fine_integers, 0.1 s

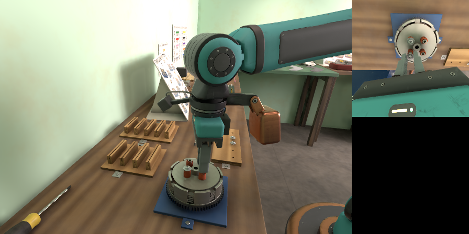R 608 368 101, 0 0 -100, 36 -93 0, 17. Camera 532 744 371, 32 -86 -39, -93 -36 1
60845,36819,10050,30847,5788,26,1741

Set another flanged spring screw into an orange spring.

60749,36818,9654,30847,5786,25,41
